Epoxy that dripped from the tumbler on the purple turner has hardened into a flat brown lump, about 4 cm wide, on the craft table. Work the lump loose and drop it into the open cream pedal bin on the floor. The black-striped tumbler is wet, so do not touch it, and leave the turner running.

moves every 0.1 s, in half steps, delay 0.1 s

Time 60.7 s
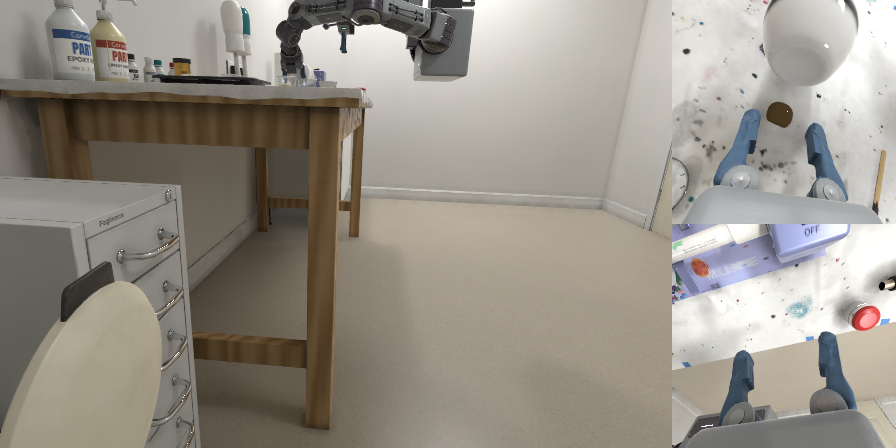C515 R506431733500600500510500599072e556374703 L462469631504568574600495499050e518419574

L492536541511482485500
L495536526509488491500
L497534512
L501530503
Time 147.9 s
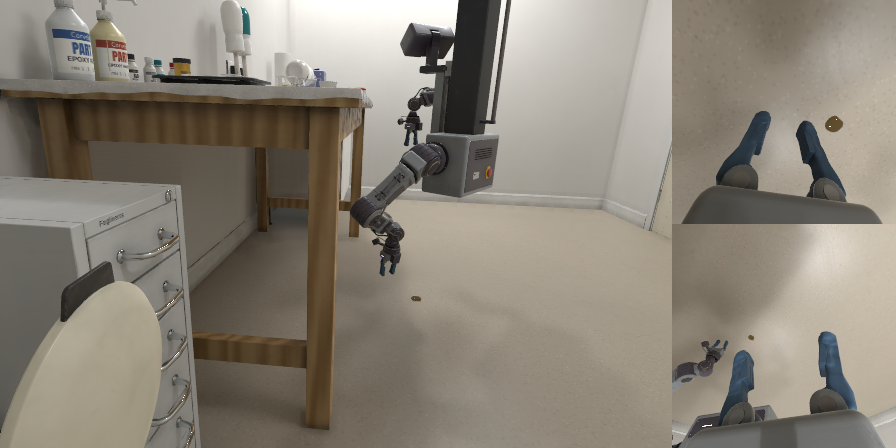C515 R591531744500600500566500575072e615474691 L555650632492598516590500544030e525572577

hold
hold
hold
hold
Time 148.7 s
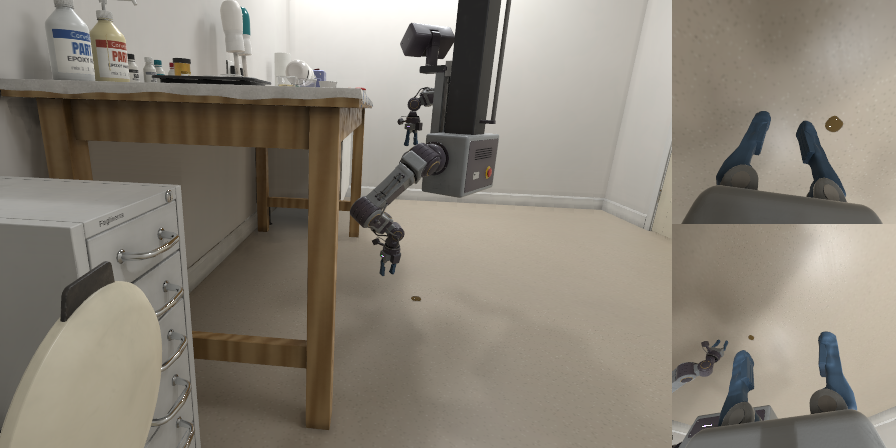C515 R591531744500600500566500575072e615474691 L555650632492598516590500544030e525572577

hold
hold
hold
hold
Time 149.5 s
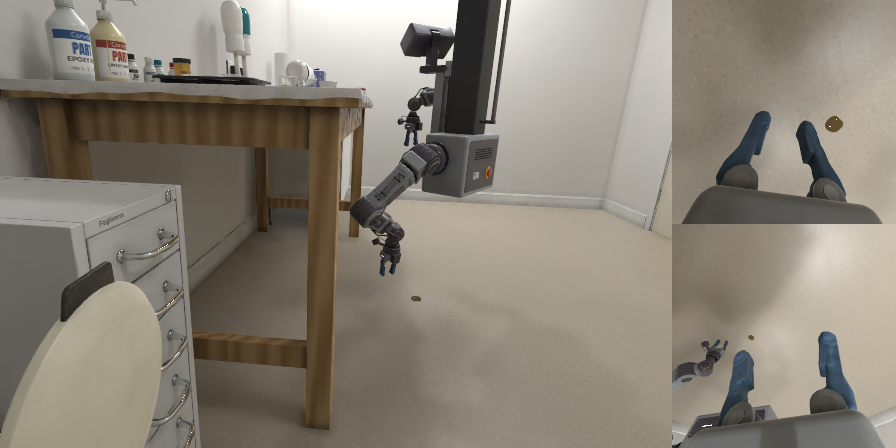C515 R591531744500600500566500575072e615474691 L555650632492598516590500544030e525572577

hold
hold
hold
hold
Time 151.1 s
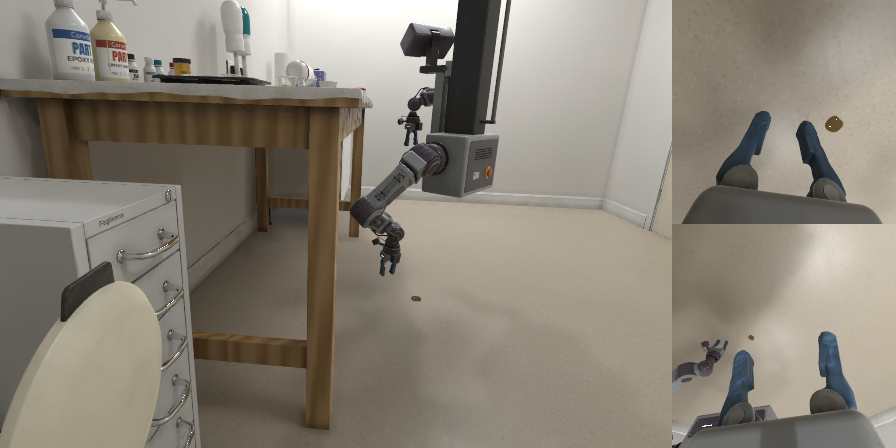C515 R591531744500600500566500575072e615474691 L555650632492598516590500544030e525572577

hold
hold
hold
hold
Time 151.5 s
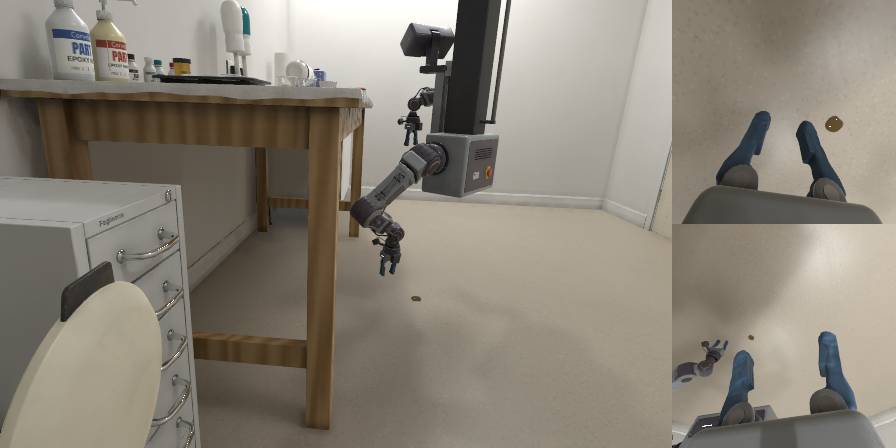C515 R591531744500600500566500575072e615474691 L555650632492598516590500544030e525572577

hold
hold
hold
hold
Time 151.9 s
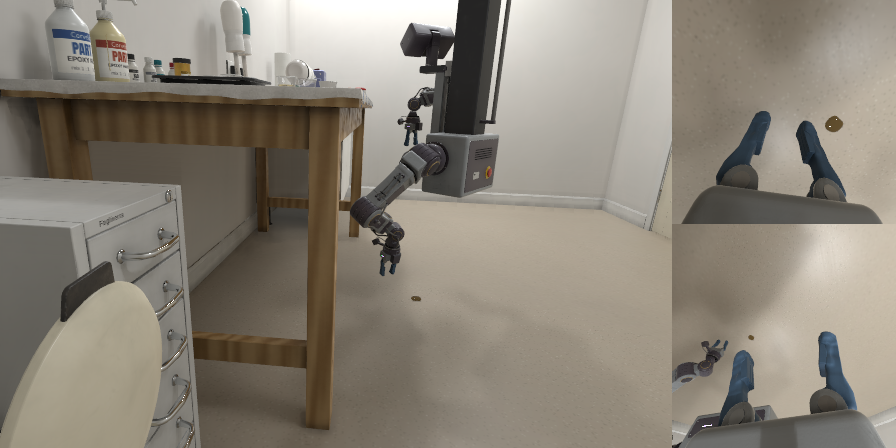C515 R591531744500600500566500575072e615474691 L555650632492598516590500544030e525572577

hold
hold
hold
hold
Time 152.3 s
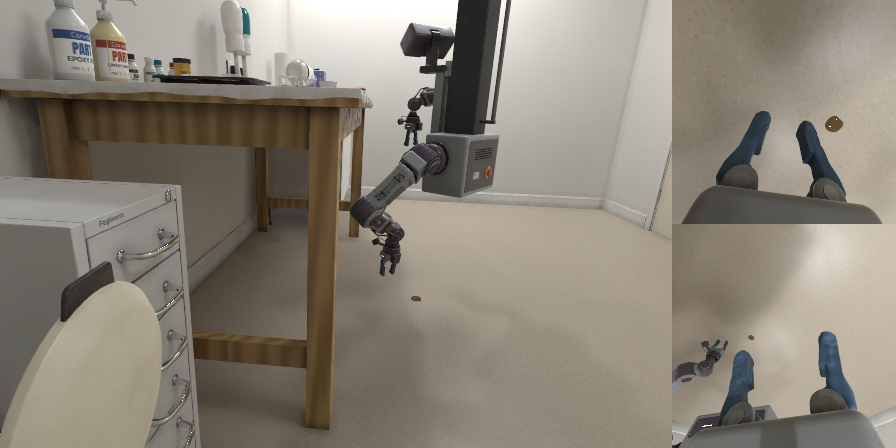C515 R591531744500600500566500575072e615474691 L555650632492598516590500544030e525572577

hold
hold
hold
hold
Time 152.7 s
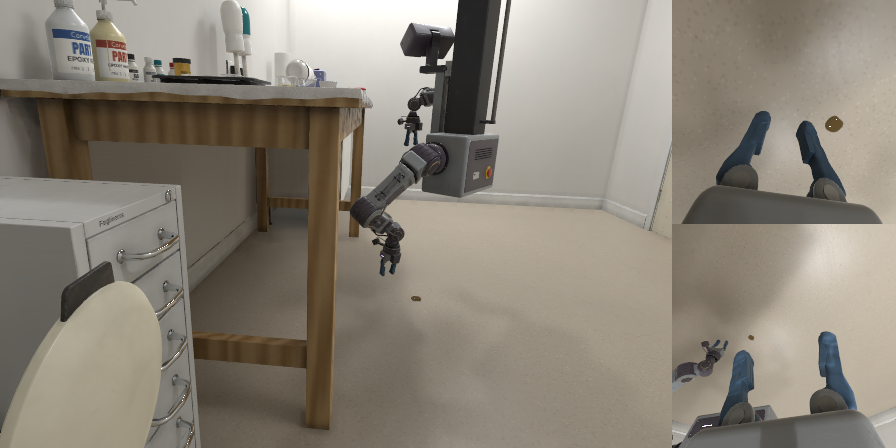C515 R591531744500600500566500575072e615474691 L555650632492598516590500544030e525572577

hold
hold
hold
hold
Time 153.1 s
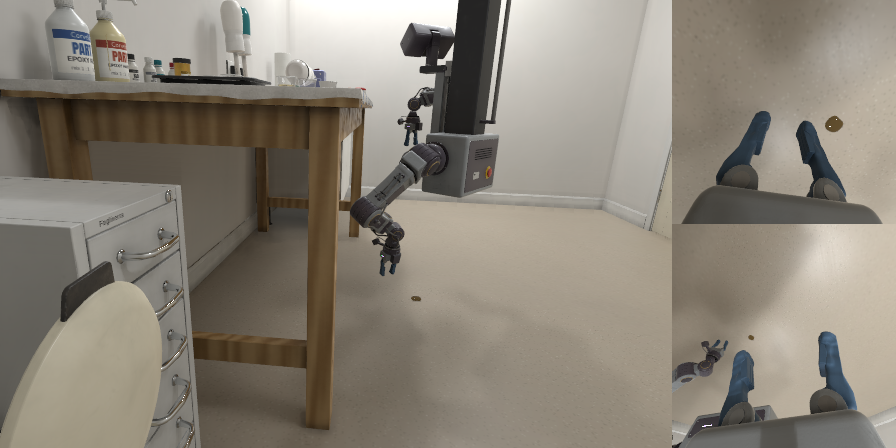C515 R591531744500600500566500575072e615474691 L555650632492598516590500544030e525572577

hold
hold
hold
hold
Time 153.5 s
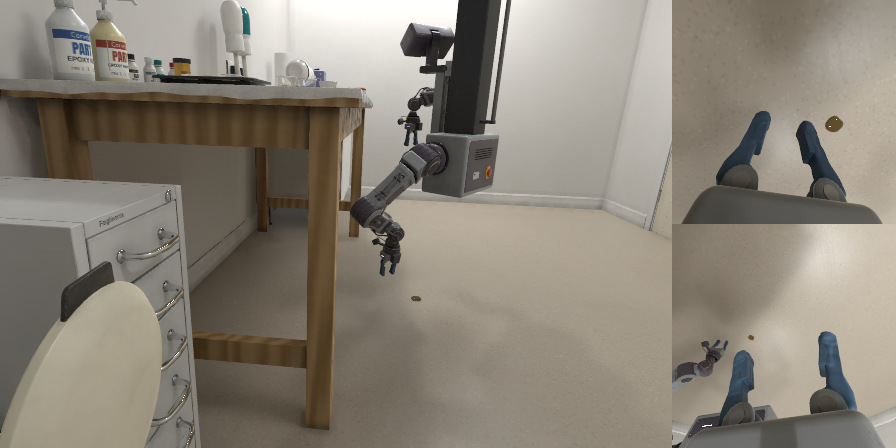C515 R591531744500600500566500575072e615474691 L555650632492598516590500544030e525572577

hold
hold
hold
hold
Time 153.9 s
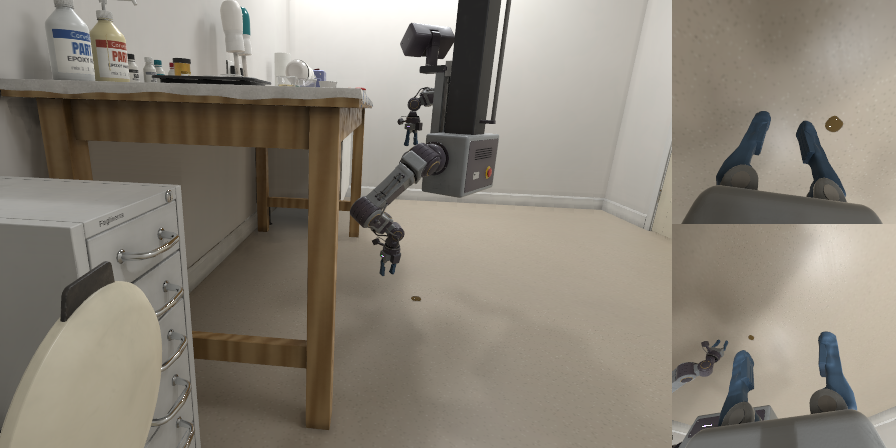C515 R591531744500600500566500575072e615474691 L555650632492598516590500544030e525572577

hold
hold
hold
hold
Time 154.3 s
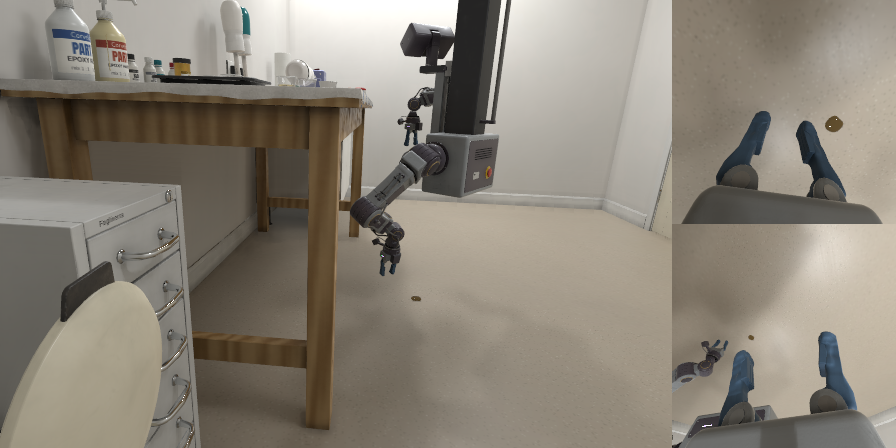C515 R591531744500600500566500575072e615474691 L555650632492598516590500544030e525572577

hold
hold
hold
hold
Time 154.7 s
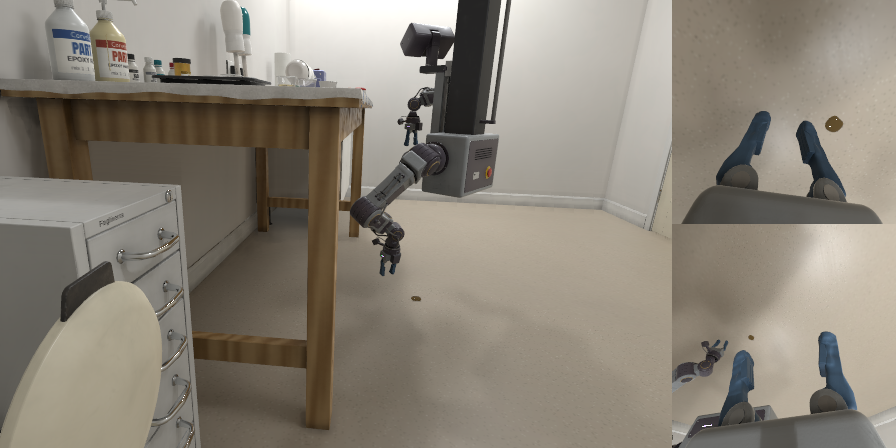C515 R591531744500600500566500575072e615474691 L555650632492598516590500544030e525572577

L500500500500500500524
L502502501498504499500
L504504500498510499500
L512508503498520499500
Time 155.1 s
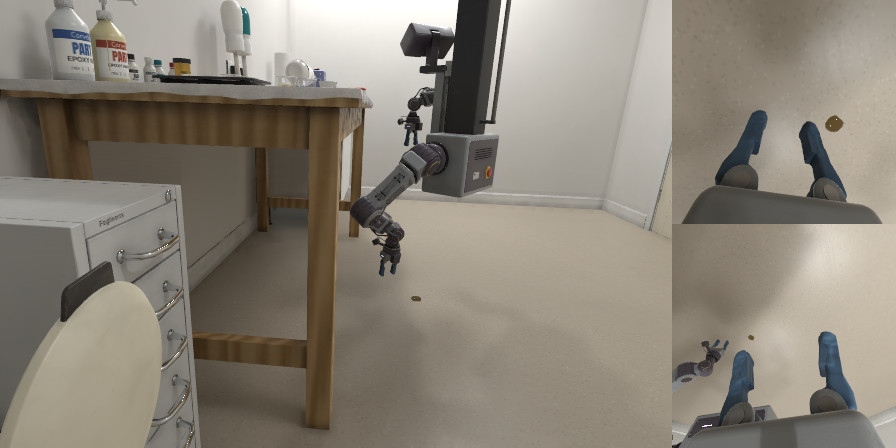C515 R591531744500600500566500575072e615474691 L555650632493599516590500543041e525573577

L518514504497528501500
L523518506497536501500
L526518505496542500500
L528520506496546500500
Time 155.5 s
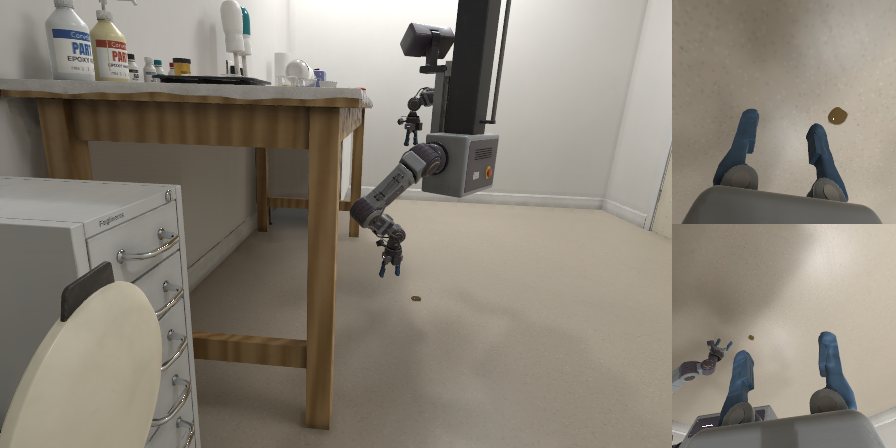C515 R591531744500600500566500575072e615474691 L558653632495599515596501527054e525573580

L527520508496548500500
L530520507496548500500
L530520507496548498500
L530520507496548498500
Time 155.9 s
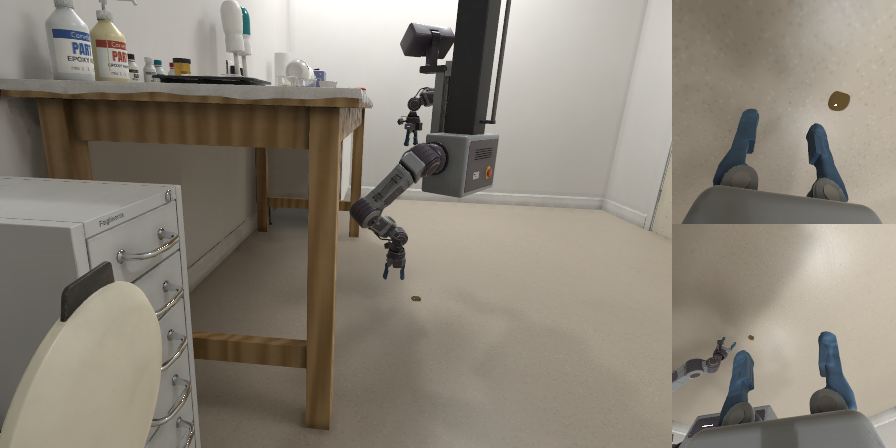C515 R591531744500600500566500575072e615474691 L563656634499599513600501498054e526575585

L528522506496548500500e508512530
L528520506496548500500e512514532
L530520507496548500500
L530520507496548500500
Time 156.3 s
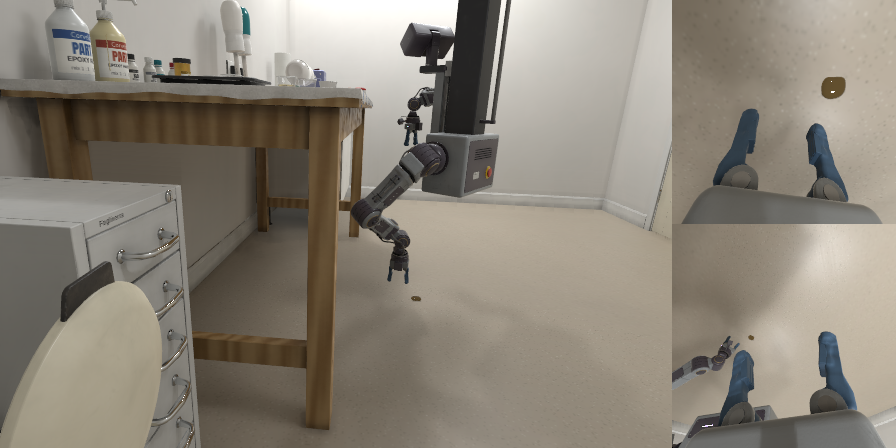C515 R591531744500600500566500575072e615474691 L568660635502599511595501469054e527577591

L528520506496546500500
L528520506497546501500
L528520506497546503500
L528520506497548503500
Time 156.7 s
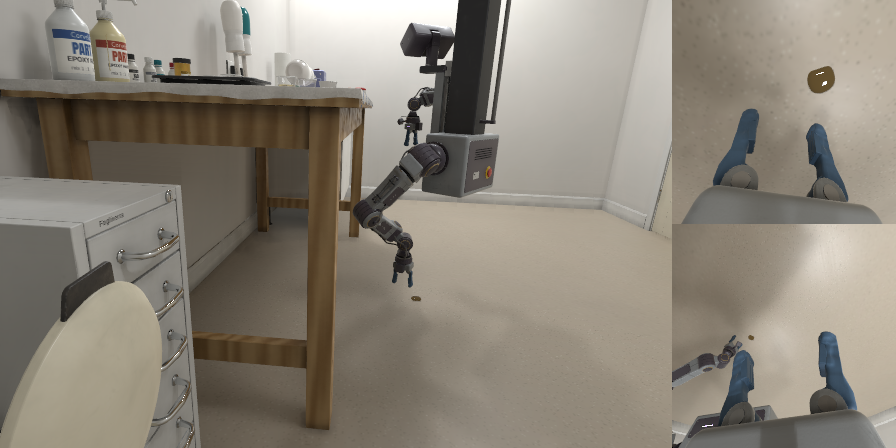C515 R591531744500600500566500575072e615474691 L573663636504600507583501444054e529579598

L528520506497548503500
L528520506498548504500
L528520506498548504500
L528520506498548504500
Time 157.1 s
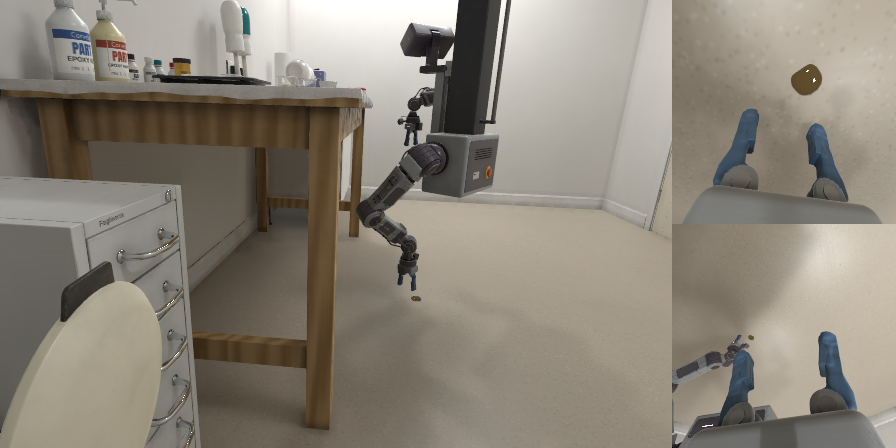C515 R591531744500600500566500575072e615474691 L578667637504600504563501423054e532581605

L528520506498548504500
L527522508498548504500
L527522508498548504500
L527520508498548504500e532508535
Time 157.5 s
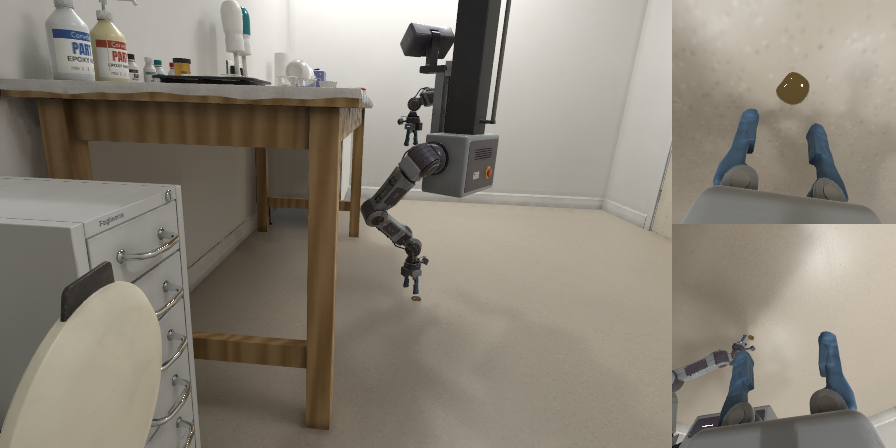C515 R591531744500600500566500575072e615474691 L583671638503600503538501408054e536582613

L526518505498546504500e534508531
L524518505497542503500e533506529
L522516506497538503500
L517512506499530502500
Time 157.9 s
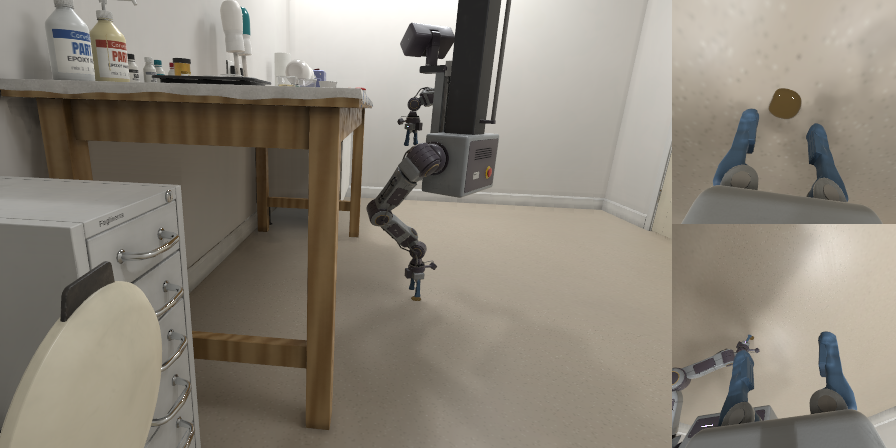C515 R591531744500600500566500575072e615474691 L588675639501600500509500400054e543583620

L512506503499520502500
L506504501
hold
hold
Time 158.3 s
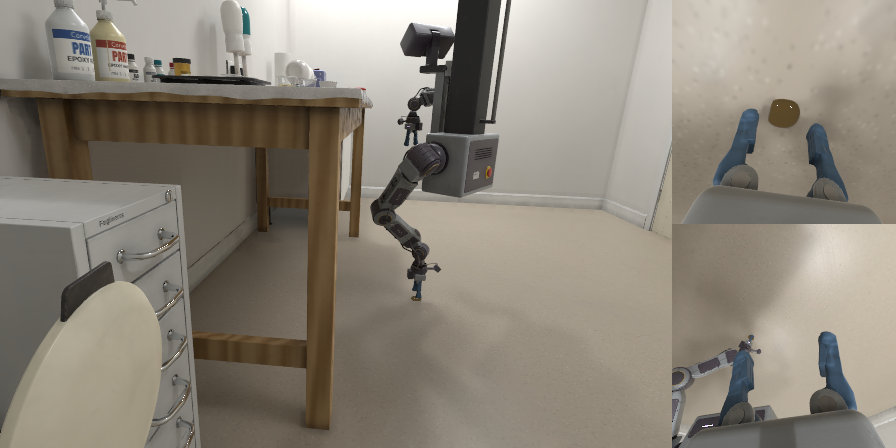C515 R591531744500600500566500575072e615474691 L589676640500600500500500400054e546583622

hold
hold
hold
hold
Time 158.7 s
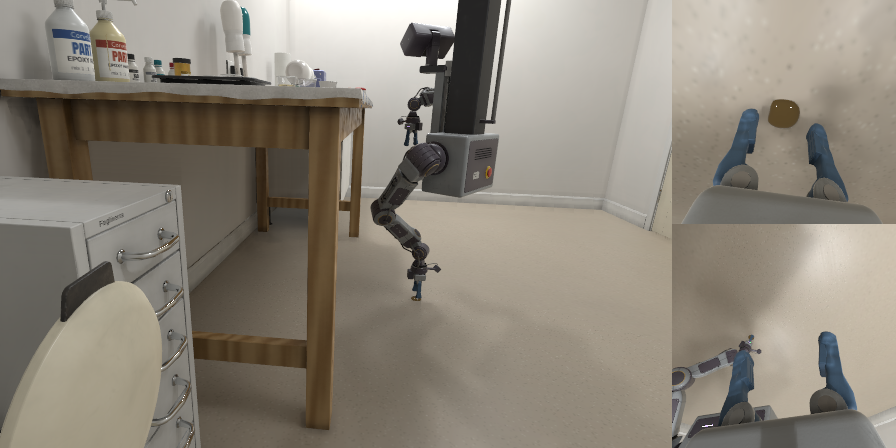C515 R591531744500600500566500575072e615474691 L589676640500600500500500400054e546583622

hold
hold
hold
hold
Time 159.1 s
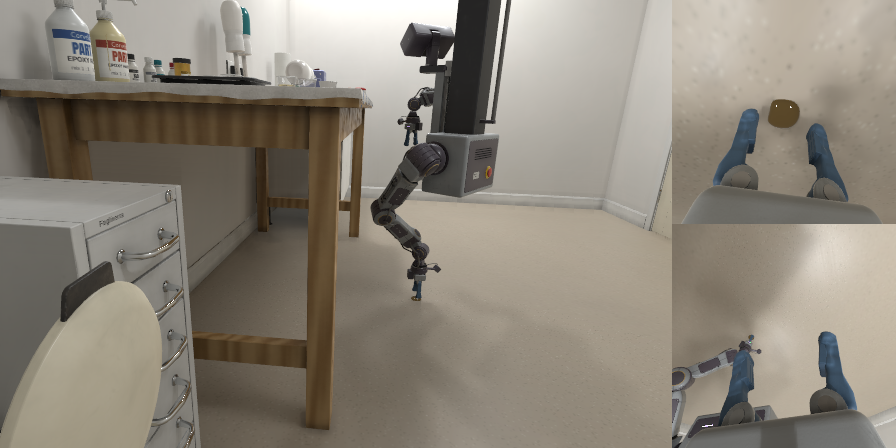C515 R591531744500600500566500575072e615474691 L589676640500600500500500400054e546583622

hold
hold
hold
hold
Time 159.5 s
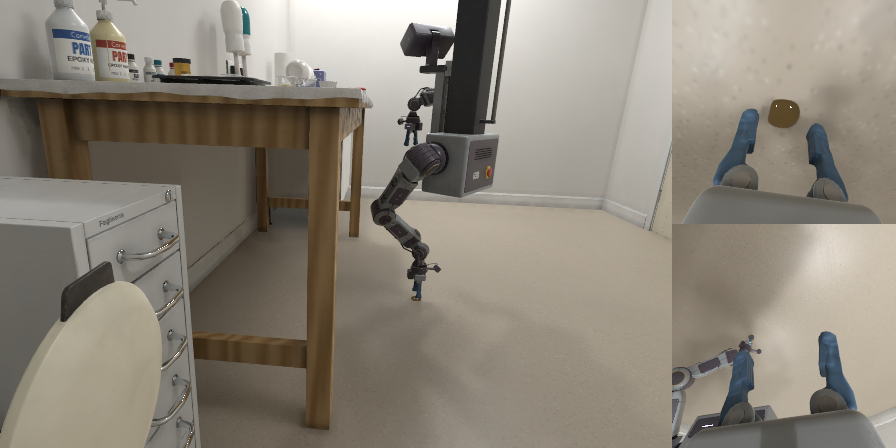C515 R591531744500600500566500575072e615474691 L589676640500600500500500400054e546583622

hold
hold
hold
hold
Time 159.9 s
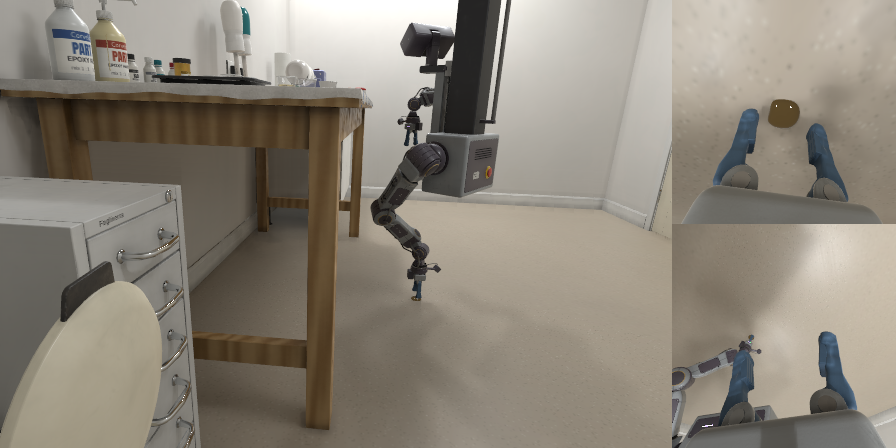C515 R591531744500600500566500575072e615474691 L589676640500600500500500400054e546583622

hold
hold
hold
hold
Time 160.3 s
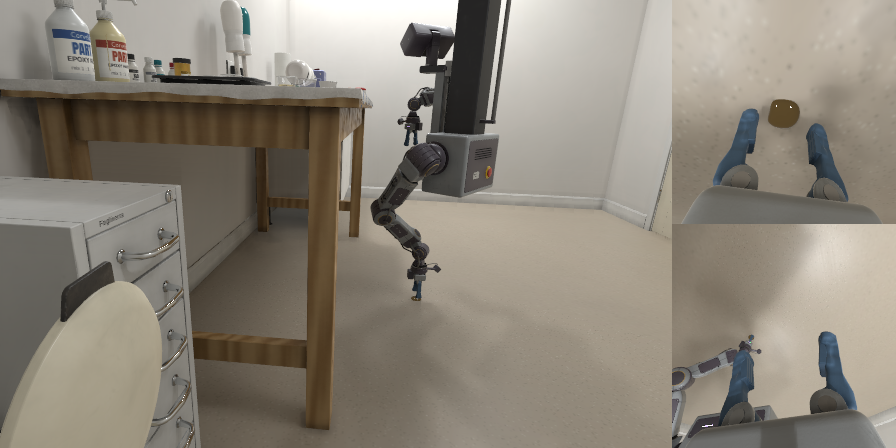C515 R591531744500600500566500575072e615474691 L589676640500600500500500400054e546583622

hold
hold
hold
hold
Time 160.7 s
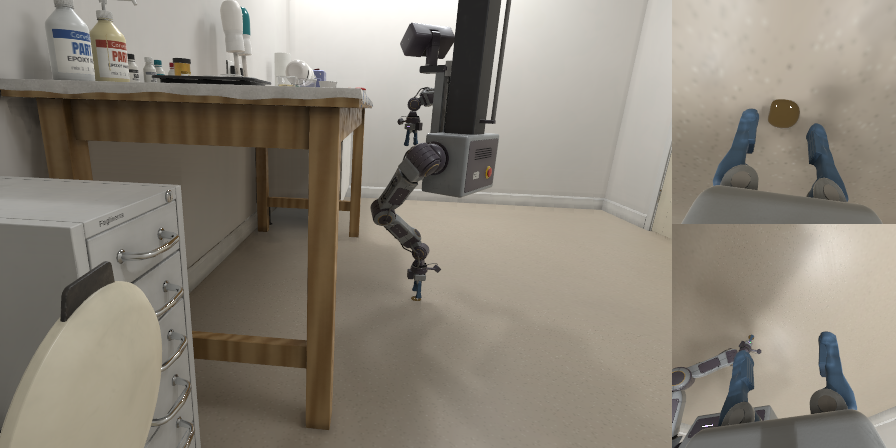C515 R591531744500600500566500575072e615474691 L589676640500600500500500400054e546583622

hold
hold
hold
hold
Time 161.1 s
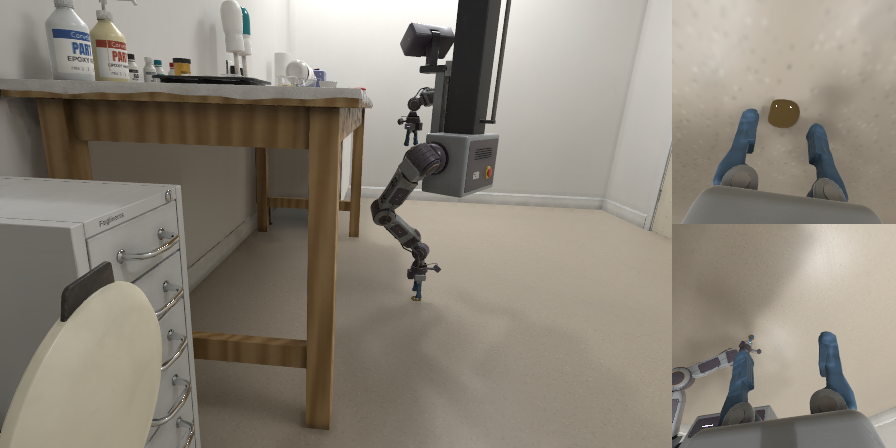C515 R591531744500600500566500575072e615474691 L589676640500600500500500400054e546583622

hold
hold
hold
hold
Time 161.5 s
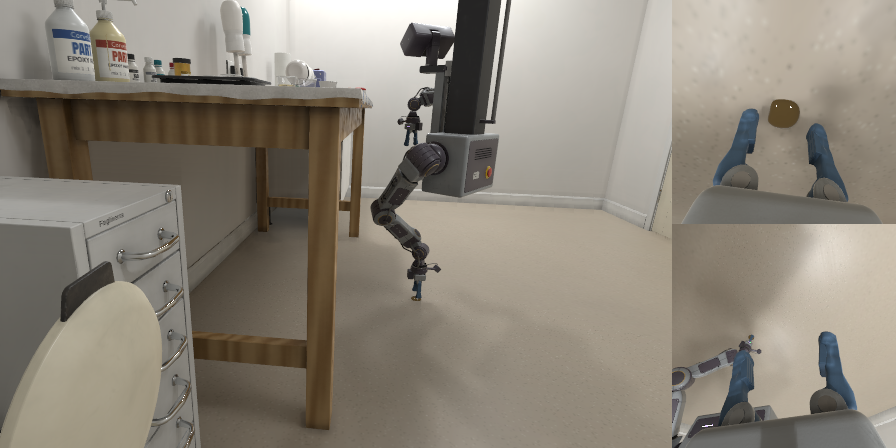C515 R591531744500600500566500575072e615474691 L589676640500600500500500400054e546583622

hold
hold
hold
hold
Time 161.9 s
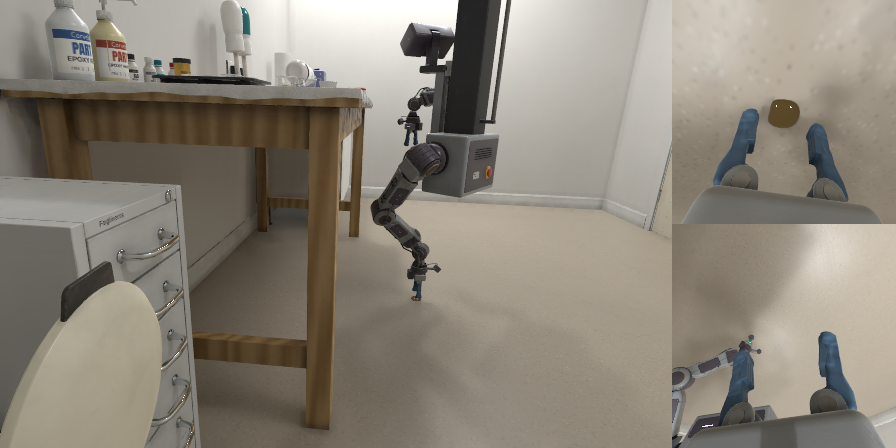C515 R591531744500600500566500575072e615474691 L589676640500600500500500400054e546583622

hold
hold
hold
hold
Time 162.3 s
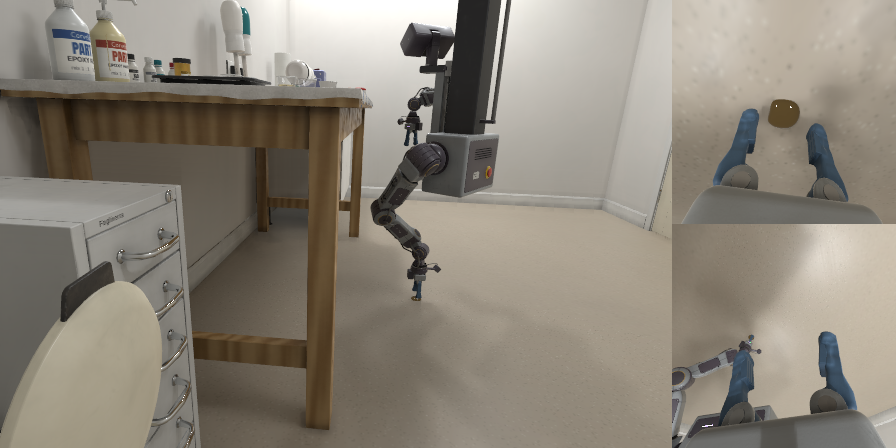C515 R591531744500600500566500575072e615474691 L589676640500600500500500400054e546583622

hold
hold
hold
hold
